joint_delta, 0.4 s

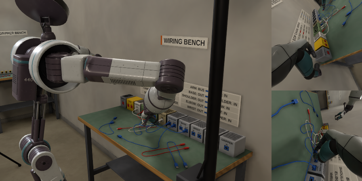R joints 98 52 -127 114 -12 -17 38, 638 -134 96, 70 0 -72, 2 100 2, 1, tips 22 44 153, 24 74 155, 9 55 79. L joints 109 64 -124 66 -30 47 71, 760 582 205, 37 10 -92, -27 96 -1, 15, tips 24 -34 133, 26 -83 135, 9 -54 93. Torso joints 557. Base. Camera -370 -1276 739, 58 77 -27, 80 -60 -2

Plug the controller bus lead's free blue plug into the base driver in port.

R497529518407477599521499t501507498i501492497m500500501 L499499500498501500500499t500500500i500499500m500500500 B500500500
